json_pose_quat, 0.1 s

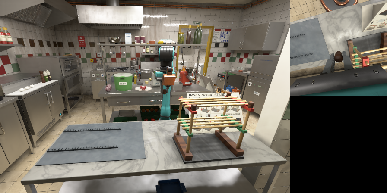R 483 -311 340, -1 0 -100, 33 94 0, 24. Base. Camera 1146 -753 589, -85 40 -34, 42 91 0
{"arm": {"position": [0.483, -0.311, 0.340], "rotation": [0.002, -0.167, -0.986, 0.002], "gripper": 0.024}, "base": [0.000, 0.000, 0.000]}

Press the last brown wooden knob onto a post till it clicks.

{"arm": {"position": [0.537, -0.271, 0.365], "rotation": [0.001, -0.167, -0.986, -0.001], "gripper": 0.016}}
